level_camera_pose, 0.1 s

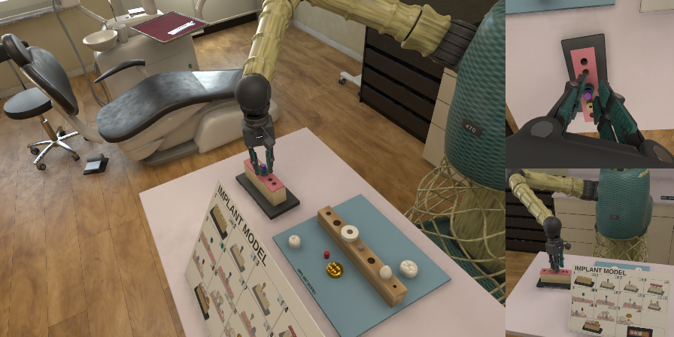R -53 670 766, 0 100 0, -100 0 -10, 24. Base. Camera 794, -8 66 74, 99 12 0
R487668441500600500400500490024 B500500500

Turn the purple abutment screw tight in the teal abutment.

R487668442500600500415500448024
